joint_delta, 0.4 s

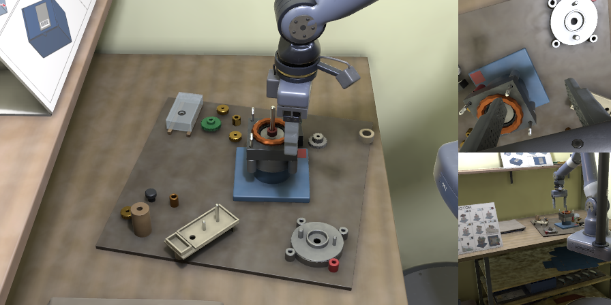R joints 16 24 96 0 60 13, 440 -109 181, 0 -1 -100, 48 88 -1, 70. Torso joints 476. Camera 823 742 942, -23 -72 -65, -95 32 -2

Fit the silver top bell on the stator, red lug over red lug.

R361531570505399715535
